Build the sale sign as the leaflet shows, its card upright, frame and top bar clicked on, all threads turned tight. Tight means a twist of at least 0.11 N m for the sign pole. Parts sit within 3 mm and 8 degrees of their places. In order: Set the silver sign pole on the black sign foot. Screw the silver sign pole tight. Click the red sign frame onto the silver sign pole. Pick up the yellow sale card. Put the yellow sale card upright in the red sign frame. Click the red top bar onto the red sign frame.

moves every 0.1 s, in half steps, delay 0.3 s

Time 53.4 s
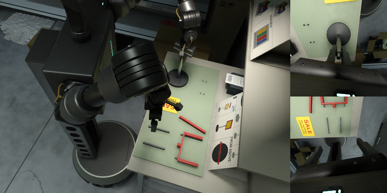C557 R514712361500600500489500401110e497592326 L558742469500600500424500565017e536642517

hold
hold
L500498500500500500510
L500498500500500500509
hold
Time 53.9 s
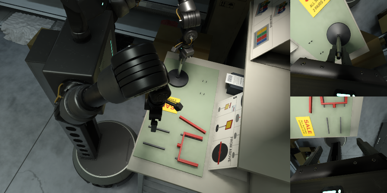C557 R514712361500600500489500401110e497592326 L558742469500600500460500592017e536641517

hold
L498500501500474500500
L500500500500430500500
L500500500500396500500
L500500500500382500500
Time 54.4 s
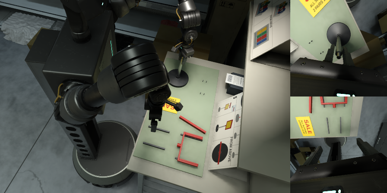C557 R514712361500600500489500401110e497592326 L558742469500600500459500591026e536641517

L500500500500378500500e501508502
L500500500500378500500
L499498498500380500500
L497500499500380500500
L498500501500380500500e500508504
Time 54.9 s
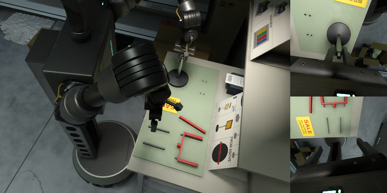C557 R514712361500600500489500401110e497592326 L558742469500600500403500524026e536644518

L500500500500380500500
L500500500500380500500
L500500500500380500500
L500500500500378500500e501508502
L500500500500378500500
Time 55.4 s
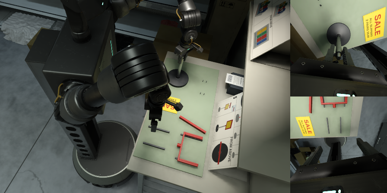C557 R514712361500600500489500401110e497592326 L558742469500600500430500429026e536646520

L500500500500380500500
L500500500500380500500
L500498500500382500500e501506497
L498500501500380500500e499490498
L499500498500378500500e500488496
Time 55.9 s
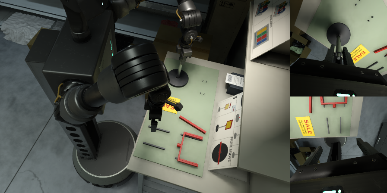C557 R514712361500600500489500401110e497592326 L558742469500600500525500403026e536649521

L499500498500378500500
L499498498500380500500e501504497
L500500500500380500500
L501500502500380500500e500504504
L501500502500380500500e499490498
